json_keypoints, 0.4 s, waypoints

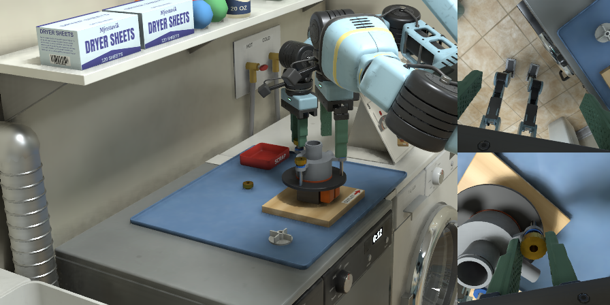R 420 -442 157, 0 0 -100, 24 -97 0, 27. L 432 -20 306, 0 0 -100, 0 -100 0, 110. Base. Camera 735 1301 794, -8 -93 -35, -99 10 -5
{"right": {"points": [420.1, -441.7, 277.4, 414.6, -419.3, 157.4, 425.8, -464.7, 157.5]}, "left": {"points": [431.8, -20.3, 425.8, 431.8, -85.4, 305.8, 431.8, 44.6, 305.8]}, "base": [0.0, 0.0, 0.000]}

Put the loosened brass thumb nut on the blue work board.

{"right": {"points": [421.3, -443.2, 291.3, 420.2, -433.3, 171.3, 422.6, -453.5, 171.4]}, "left": {"points": [431.6, -20.4, 425.9, 431.7, -85.4, 305.9, 431.6, 44.6, 305.9]}, "base": [0.0, 0.1, 0.000]}
